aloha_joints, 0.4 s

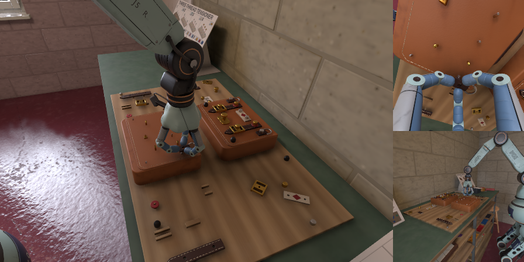R joints 4 25 107 0 40 16, 466 -36 83, 1 -1 -100, 94 -34 2, 17, tips 0 -16 131, 15 7 132, -15 8 132. Torso joints 279. Base. Camera 196 -385 503, 52 58 -63, 76 -65 3
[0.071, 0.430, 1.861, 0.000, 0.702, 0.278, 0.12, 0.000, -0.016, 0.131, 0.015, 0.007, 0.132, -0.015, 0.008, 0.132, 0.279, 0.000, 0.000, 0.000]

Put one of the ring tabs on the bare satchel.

[0.066, 0.429, 1.872, 0.000, 0.687, 0.275, 0.02, 0.000, -0.014, 0.130, 0.009, 0.005, 0.128, -0.009, 0.006, 0.128, 0.279, 0.000, 0.000, 0.000]
